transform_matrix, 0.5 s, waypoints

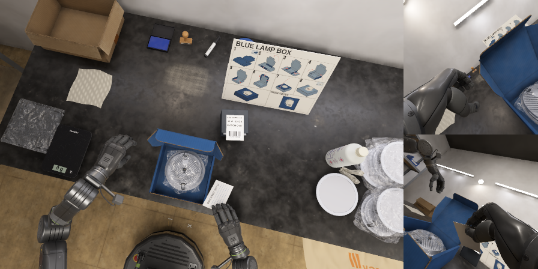R 517 -176 168, 72 52 -46, 37 27 89, 0, tips 16 42 124, 22 53 125, 4 51 125, -12 48 121, -28 49 109. L 646 173 247, 40 -13 -91, -90 15 -42, 40, tips 15 -19 124, 21 -74 126, 4 -74 126, -13 -75 121, -28 -77 109. Base. Camera 564 -107 1113, 22 5 -97, 23 -97 0
right matrix: -0.591 0.367 0.718 0.517 0.806 0.275 0.524 -0.176 -0.005 0.889 -0.458 0.168; gripper: 0.000; thumb: 0.016 0.042 0.124; index: 0.022 0.053 0.125; middle: 0.004 0.051 0.125; ring: -0.012 0.048 0.121; little: -0.028 0.049 0.109
left matrix: -0.190 -0.896 0.402 0.646 -0.980 0.148 -0.133 0.173 0.060 -0.420 -0.906 0.247; gripper: 0.040; thumb: 0.015 -0.019 0.124; index: 0.021 -0.074 0.126; middle: 0.004 -0.074 0.126; ring: -0.013 -0.075 0.121; little: -0.028 -0.077 0.109
base: 0.000 0.000 0.000

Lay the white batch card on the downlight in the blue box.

right matrix: -0.657 0.424 0.624 0.577 0.754 0.373 0.541 -0.054 -0.004 0.826 -0.564 0.169; thumb: 0.017 0.060 0.116; index: 0.020 0.042 0.120; middle: 0.005 0.046 0.122; ring: -0.012 0.046 0.120
left matrix: -0.190 -0.895 0.403 0.646 -0.980 0.148 -0.134 0.174 0.061 -0.420 -0.905 0.247; little: -0.028 -0.076 0.109
